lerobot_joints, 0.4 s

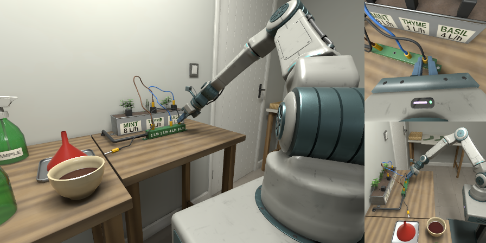R joints 52 49 48 104 11 8 -66, 685 -75 917, 63 35 -69, 49 -87 1, 13. Torso joints 499. Base. Camera -54 315 1117, 85 -46 -24, -48 -88 0
{"j1.pos": 51.9, "j2.pos": 49.3, "j3.pos": 48.1, "j4.pos": 103.9, "j5.pos": 11.4, "j6.pos": 7.8, "j7.pos": -66.1, "grip.pos": 12, "t1.pos": 499.0, "forward.pos": 0.0, "left.pos": 0.0, "turn_left.pos": 0.0}

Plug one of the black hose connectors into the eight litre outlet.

{"j1.pos": 50.3, "j2.pos": 51.2, "j3.pos": 46.2, "j4.pos": 103.1, "j5.pos": 10.8, "j6.pos": 7.4, "j7.pos": -66.2, "grip.pos": 0, "t1.pos": 497.8, "forward.pos": 0.1, "left.pos": 0.0, "turn_left.pos": 0.0}
